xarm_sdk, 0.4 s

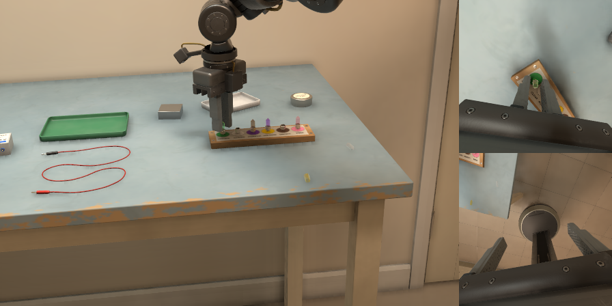R 385 -36 320, 0 0 -100, 0 -100 0, 110. L 706 279 39, 0 0 -100, 26 -97 0, 20. Camera -238 920 489, 75 -52 -41, -58 -81 -3
right.set_servo_cartesian([385.5, -35.9, 319.7, 180.0, 0.1, 0.0])
right.set_gripper_position(850)
left.set_servo_cartesian([706.2, 278.8, 39.1, 179.9, -0.2, 15.0])
left.set_gripper_position(153)

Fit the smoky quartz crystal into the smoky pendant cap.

left.set_servo_cartesian([706.1, 277.6, 54.3, 179.9, -0.2, 8.0])
